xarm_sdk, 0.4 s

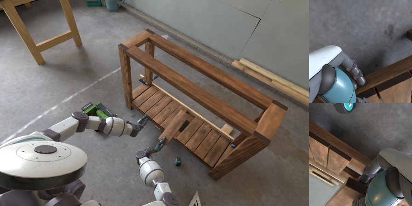R 901 -49 257, 92 0 38, 38 0 -92, 13, tips 22 38 153, 30 71 155, 6 73 153. L 988 250 153, 98 21 0, 0 -1 100, 30, tips 22 -33 153, 30 -83 154, 6 -83 155. Base. Camera 337 -342 1585, 47 36 -80, 67 -74 6
right.set_servo_cartesian([900.9, -48.8, 257.4, -67.5, 0.1, -89.9])
right.set_gripper_position(96)
right.move_thumb(21.6, 37.9, 153.1)
right.move_index(30.5, 70.8, 154.9)
right.move_middle(6.4, 72.7, 153.5)
left.set_servo_cartesian([987.7, 249.7, 153.0, 89.9, -0.4, 102.1])
left.set_gripper_position(214)
left.move_thumb(21.5, -32.8, 153.2)
left.move_index(30.2, -82.9, 154.2)
left.move_middle(5.6, -83.4, 154.5)
base.move(0.0, 0.0, 0.0)

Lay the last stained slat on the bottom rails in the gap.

right.set_servo_cartesian([959.7, -48.7, 199.8, -70.0, 0.1, -89.7])
right.set_gripper_position(0)
right.move_thumb(27.0, 69.7, 140.9)
right.move_index(29.4, 50.8, 146.9)
right.move_middle(6.4, 65.7, 151.5)
left.set_servo_cartesian([989.2, 249.8, 153.1, 89.8, -0.4, 102.2])
left.set_gripper_position(224)
left.move_thumb(21.4, -33.0, 153.1)
left.move_middle(5.5, -86.6, 155.6)
base.move(0.1, 0.0, 0.0)
